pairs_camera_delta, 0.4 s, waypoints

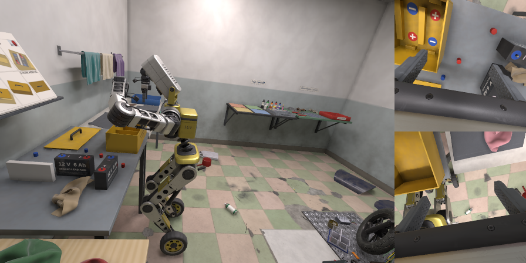R -419 -259 1440, -13 93 35, -13 -36 92, 110. L -429 -58 1005, -13 93 35, 12 37 -92, 106. Base. Camera 1400, 13 -93 -35

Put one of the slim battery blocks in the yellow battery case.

R: position x=+0 y=+0 z=+0 | L: position x=-46 y=+44 z=-72 rotation rx=-0.1 ry=+0.3 rz=+0.1 grip=-5 | base forward=+0 left=+0 turn_left=+0.0
